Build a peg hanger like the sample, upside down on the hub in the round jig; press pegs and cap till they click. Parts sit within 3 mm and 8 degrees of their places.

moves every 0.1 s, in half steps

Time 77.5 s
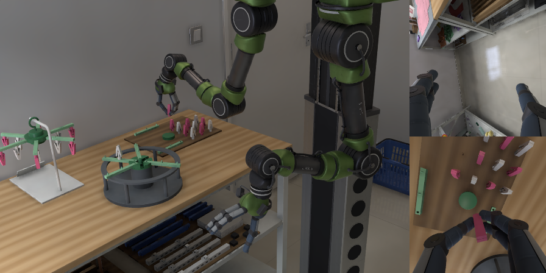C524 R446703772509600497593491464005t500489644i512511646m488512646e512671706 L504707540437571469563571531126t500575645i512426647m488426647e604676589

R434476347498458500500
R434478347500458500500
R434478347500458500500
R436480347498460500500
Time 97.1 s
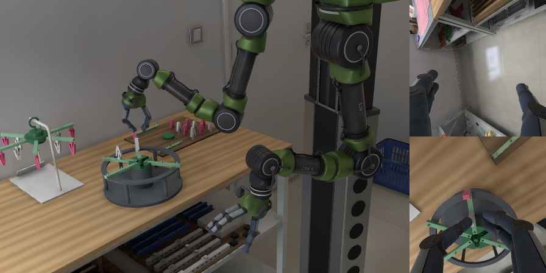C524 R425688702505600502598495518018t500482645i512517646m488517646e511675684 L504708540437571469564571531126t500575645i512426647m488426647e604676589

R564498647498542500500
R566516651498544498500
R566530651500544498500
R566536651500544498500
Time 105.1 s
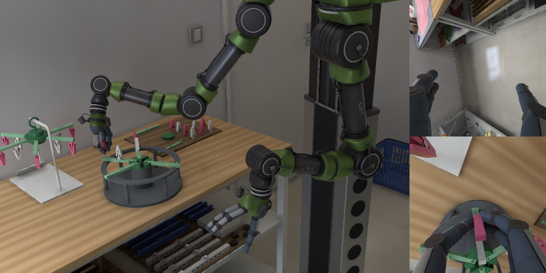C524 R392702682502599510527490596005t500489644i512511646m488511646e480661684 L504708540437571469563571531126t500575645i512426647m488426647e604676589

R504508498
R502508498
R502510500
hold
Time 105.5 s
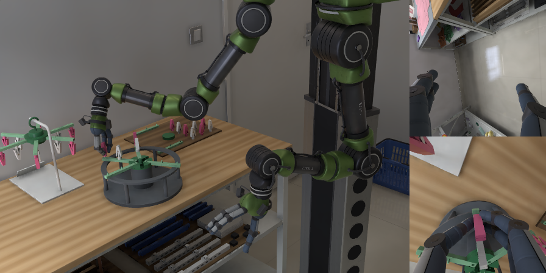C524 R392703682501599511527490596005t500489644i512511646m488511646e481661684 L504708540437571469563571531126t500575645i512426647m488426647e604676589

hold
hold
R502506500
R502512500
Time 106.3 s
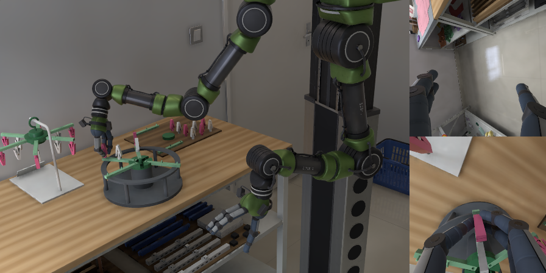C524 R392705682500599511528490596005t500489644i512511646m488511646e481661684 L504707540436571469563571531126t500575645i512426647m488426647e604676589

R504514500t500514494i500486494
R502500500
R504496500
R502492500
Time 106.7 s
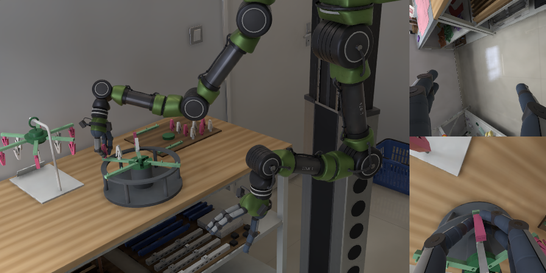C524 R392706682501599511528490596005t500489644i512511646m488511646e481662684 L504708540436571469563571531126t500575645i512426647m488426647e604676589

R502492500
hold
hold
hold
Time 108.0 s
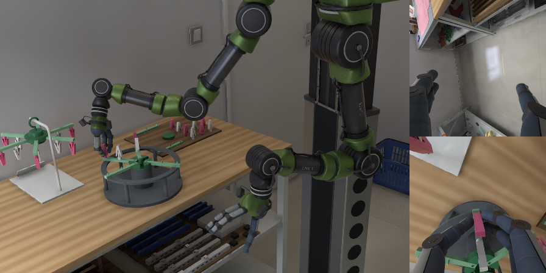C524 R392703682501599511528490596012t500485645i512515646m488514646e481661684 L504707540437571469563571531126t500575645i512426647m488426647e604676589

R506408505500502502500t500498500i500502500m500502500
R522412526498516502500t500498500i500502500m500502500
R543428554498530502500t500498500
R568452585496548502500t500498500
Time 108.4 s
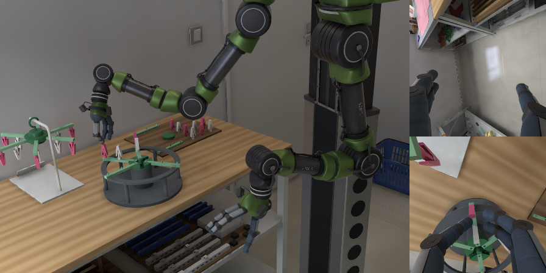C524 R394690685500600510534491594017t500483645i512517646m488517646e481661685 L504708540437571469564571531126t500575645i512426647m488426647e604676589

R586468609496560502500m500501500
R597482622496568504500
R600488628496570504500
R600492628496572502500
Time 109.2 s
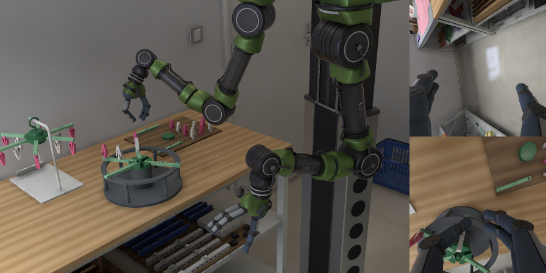C524 R421687721503600503586496552019t500481645i512517646m488517646e504672695 L504707540436571469563571531126t500575645i512426647m488426647e604676589

R598540624498570498500
R598542624498570498500
R598542624498570498500
R596544624500570498500
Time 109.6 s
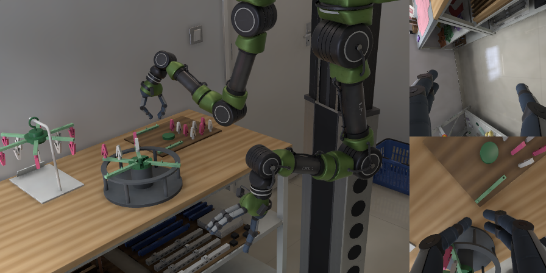C524 R438694743504600500599496511019t500481645i512517646m488517646e513674696 L504707540436571469563571531126t500575645i512426647m488426647e603676589

R596544624500570496500
R596546624500570496500
R596546624498568496500
R596548624500568496500
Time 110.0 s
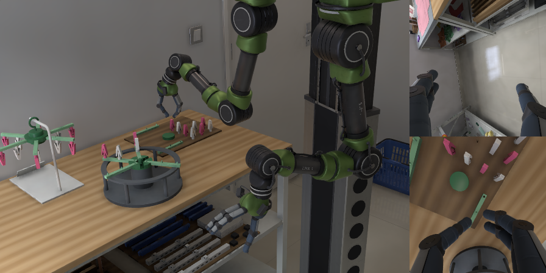C524 R452701763505600497596494473019t500481645i512517646m488517646e518675698 L504707540436571469563571531126t500575645i512426647m488426647e603676589

R596550624501568494500
R595552622501566494500
R589554615501564494500
R573554594501552494500
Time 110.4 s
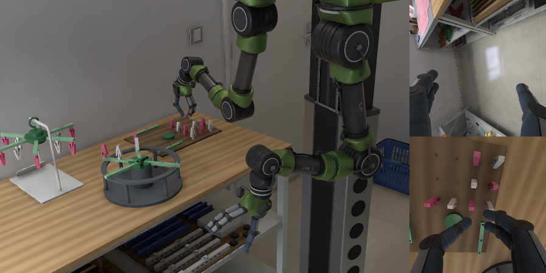C524 R467709782506600493580491441019t500481645i512517646m488517646e520674703 L504707540436571469563571531126t500575645i512426647m488426647e604676589

R554552569501538494500
R532538541502522496500
R516520520502512498500
hold
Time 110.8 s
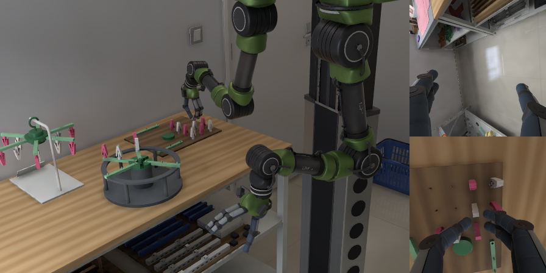C524 R474716791507599492569489428019t500481645i512517646m488517646e520673707 L504707541436571469563571531126t500575645i512426647m488426647e604676589

hold
R502500498
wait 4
R500498498
hold
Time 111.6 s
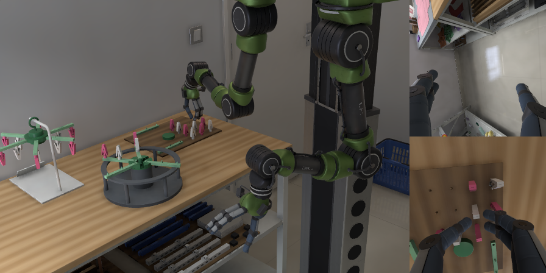C524 R474717791507599492568489427019t500481645i512517646m488517646e520673706 L504707540436571469563571531126t500575645i512426647m488426647e604676589

hold
R500520498
R500542500
R502562498
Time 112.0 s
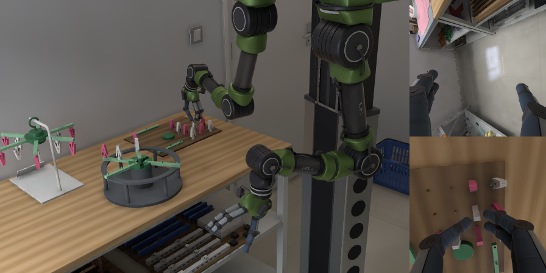C524 R474720791507599492568489427019t500481645i512517646m488517646e520673706 L504707540436571469563571531126t500575645i512426647m488426647e604676589

R502566500
R502558498
R502544498
R502526498
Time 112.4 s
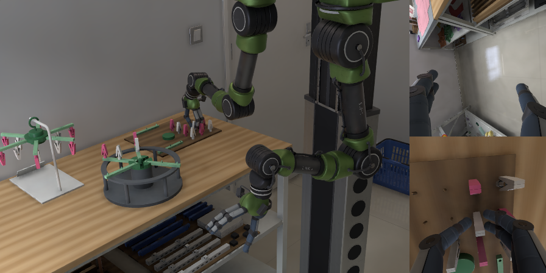C524 R474729791507599492568489427019t500481645i512517646m488517646e521673706 L504707540437571469563571531126t500575645i512426647m488426647e604676589

hold
hold
hold
hold
R502500500500498502500t500504500i500496500m500495500
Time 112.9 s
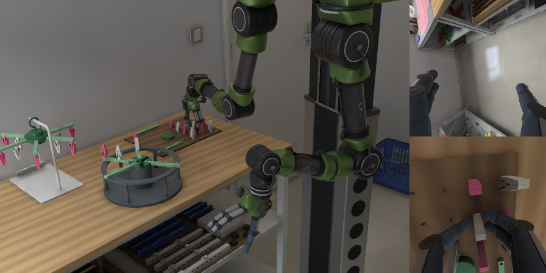C524 R474731791507599492568489427019t500481645i512517646m488517646e521673706 L504707540437571469563571531126t500575645i512426647m488426647e604676589

hold
Rt500504500i500496500m500495500
R502498500t500504500i500495500m500495500
Rt500504500
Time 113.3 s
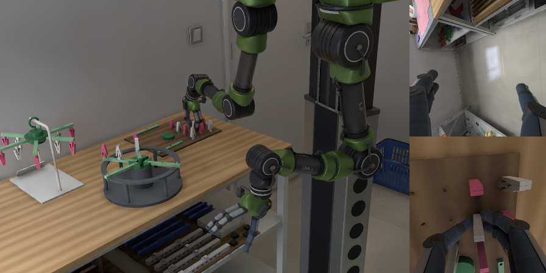C524 R474731791507599492569490428009t500486645i512513647m488512647e521673706 L504707540436571469563571531126t500575645i512426647m488426647e604676589

Rt500503499i500498499m500497499
Rt500511495i500492496m500492496
R502494500t500517491i500487494m500487494
R502476498t500515493i500489495m500489495
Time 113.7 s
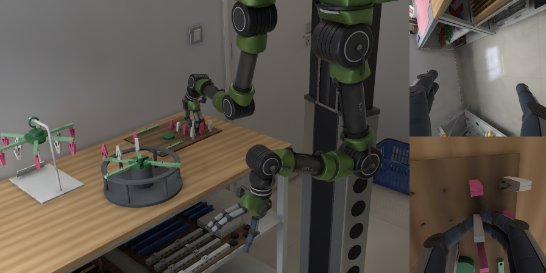C524 R474731791507599492569490428005t500488644i512512646m488511646e521673706 L504707540437571469563571531126t500575645i512426647m488426647e604676589

R502452498t500515493i500487495m500487495
R501424492500498500500t500515493i500486494m500486494
R498406482500492500500t500516493
R491400449500476502500
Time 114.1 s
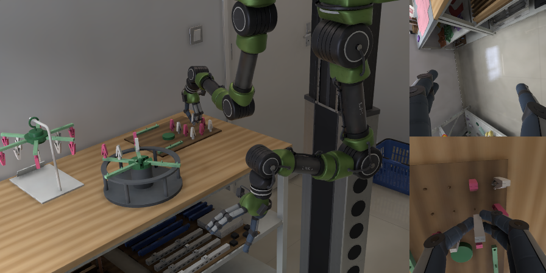C524 R474719790507600493570490429005t500489644i512511646m488511646e521673706 L504707540437571469563571531126t500575645i512426647m488426647e604676589

R482408412500458504500
R476426373502440504500
R470446348502428504500
R468460336502422504500
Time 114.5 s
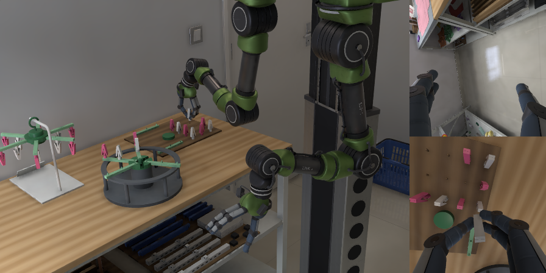C524 R469708772506600496589493454005t500489644i512511646m488511646e524676697 L504707540437571468563571531126t500575645i512426647m488426647e604676589

R466468332500420504500
R466472330500418504500
R466474330500418504500
R466476330500418502500
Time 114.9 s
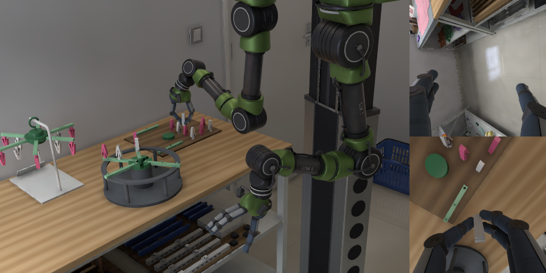C524 R464703745506600500600494496005t500489644i512511646m488511646e529678685 L504707540437571469563571531126t500575645i512426647m488426647e604676589

R466478328500418502500
R466478328500418500500t500515493
R466480328500416500500
R464480328500416500500
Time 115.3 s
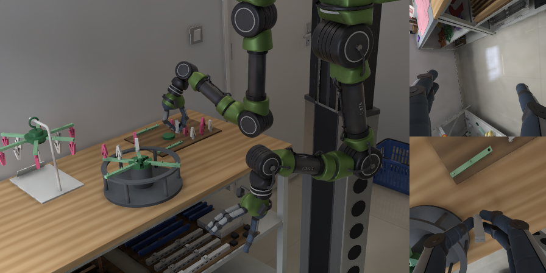C524 R459700722505600504594494534005t500489644i512511646m488511646e535679678 L504708540437571469563571531126t500575645i512426647m488426647e604676589

R466482328498416498500
R466484328498418498500
R466486330500418498500
R464490330500418496500
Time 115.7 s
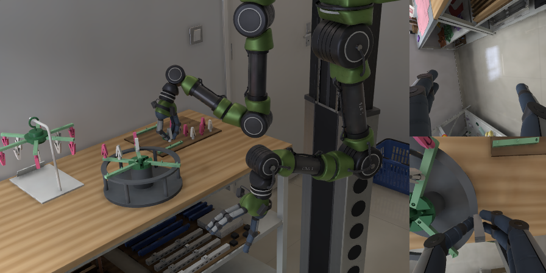C524 R452697692504600507566492575005t500489644i512511646m488511646e536679678 L504708540437571469563571531126t500575645i512426647m488426647e604676589

R466494332500420496500
R470506350500428496500
R476518375500440496500
R486524418500460498500
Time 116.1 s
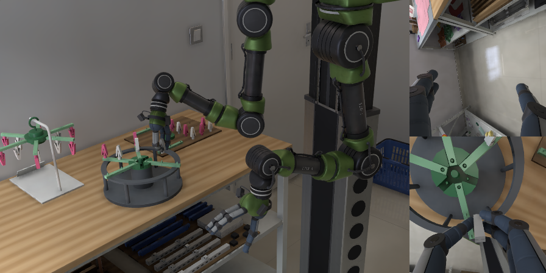C524 R447698670503599510533489594005t500489644i512511646m488511646e530678678 L504708540437571469564571531126t500575645i512426647m488426647e604676589

R492522455
R498514482498492500500
hold
hold
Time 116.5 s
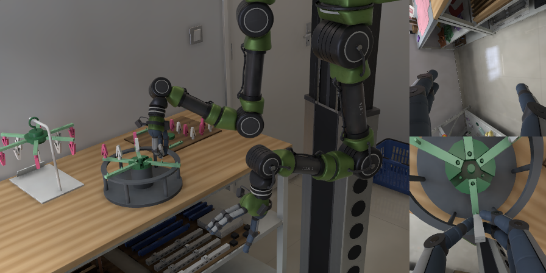C524 R447701666503599510528490596005t500489644i512511646m488511646e529678678 L504708540436571469563571531126t500575645i512426647m488426647e604676589

hold
hold
R504504500496496502500
R504508502496492504500
R504512502
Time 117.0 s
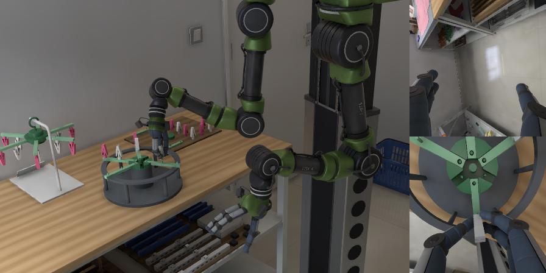C524 R447702666502600508526491596005t500489644i512511646m488511646e529678678 L504708540437571469563571531126t500575645i512426647m488426647e604676589

R502510502
R502510500
R502510500
hold
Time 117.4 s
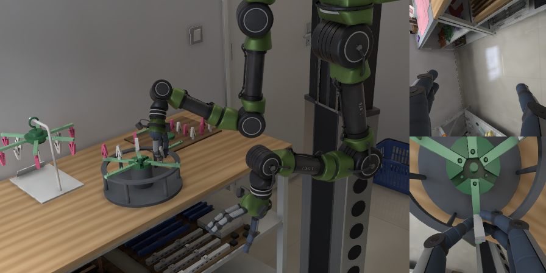C524 R447704666501600508524492597005t500489644i512511646m488510646e530678678 L504708540437571469563571531126t500575645i512426647m488426647e604676589

hold
hold
R502502500
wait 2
R502506500
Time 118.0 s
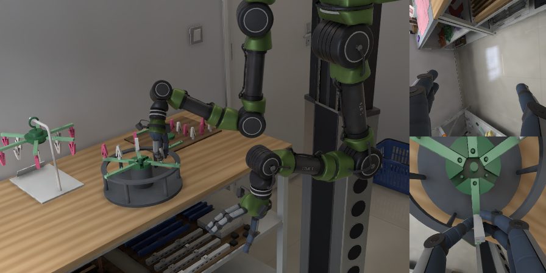C524 R447704666501600508525492597005t500489644i512511646m488511646e531678678 L504708540436571469563571531126t500575645i512426647m488426647e604676589

R502512500
R502518502
R504520502
R504522502
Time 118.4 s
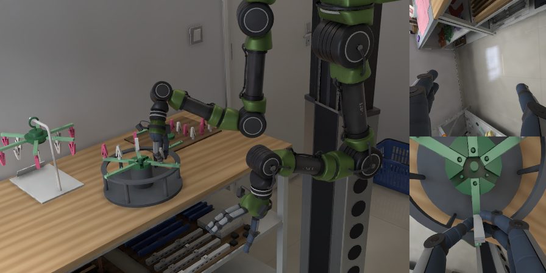C524 R447705666501600508525492597005t500489644i512511646m488510646e531678678 L504707540436571469563571531126t500575645i512426647m488426647e604676589

R502520502m500485493
R502510502
R502502502
R504496502t500515493i500485494m500484493
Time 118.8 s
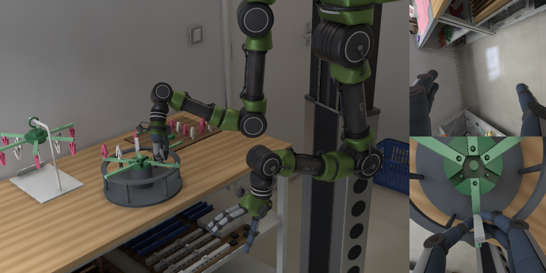C524 R447706666501600508525492597005t500489644i512511646m488510646e531678678 L504708540436571469563571531126t500575645i512426647m488426647e604676589

R502492502t500516493
hold
hold
hold
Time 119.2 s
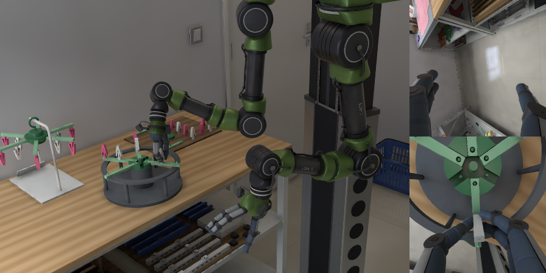C524 R447705666501600508524492597005t500488644i512511646m488510646e531679678 L504708540437571469564571531126t500575645i512426647m488426647e604676589

R504496500
hold
Rt500515493i500486494m500486494
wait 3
R504498502
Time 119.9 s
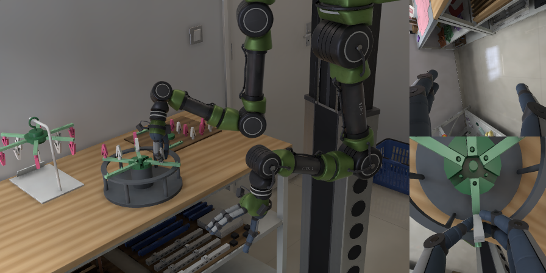C524 R447705666501600508525492597005t500488644i512511646m488510646e531678678 L504708540437571469563571531126t500575645i512426647m488426647e604676589

hold
hold
hold
R502502500t500511495i500490495m500489495
R502504500t500504499i500496499m500496499
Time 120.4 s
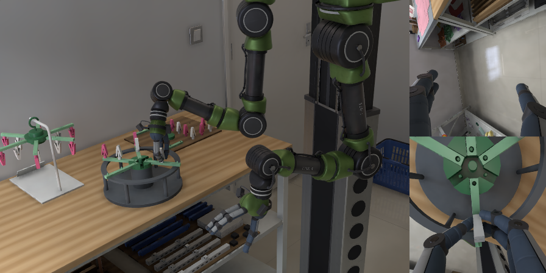C524 R447705667501600508524492597005t500488644i512511646m488510646e531678678 L504708540437571469563571531126t500575645i512426647m488426647e604676589

Rt500499500i500501500m500501500
R502498500t500498500i500502500m500502500
R502476500t500497500i500503500m500503500
R502450500i500503500m500503500
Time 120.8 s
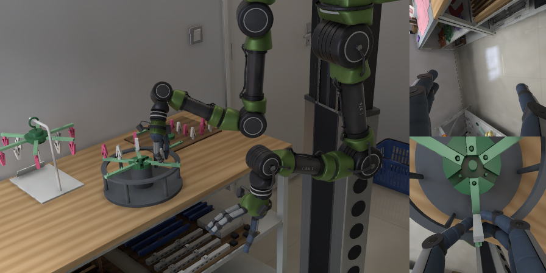C524 R447705667501600508524492597011t500485645i512513646m488513646e531678678 L504708540437571469563571531126t500575645i512426647m488426647e604676589

R502420502
R505404509500502502500t500499500i500502500m500503500
R514412542498520504500t500498500i500502500m500503500
R528434581498542504500
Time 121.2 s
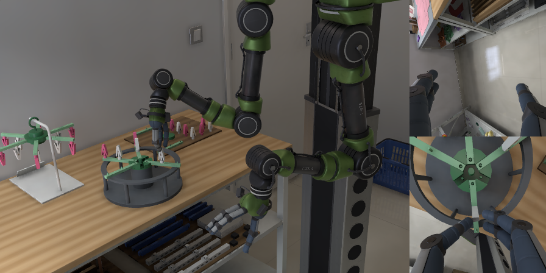C524 R447692668500600508527493596016t500483645i512516646m488516646e527678678 L504708540437571469563571531126t500575645i512426647m488426647e604676589

R540466622496564502500
R548492645496576500500
R551514658496584500500i500501500
R551526662496586500500
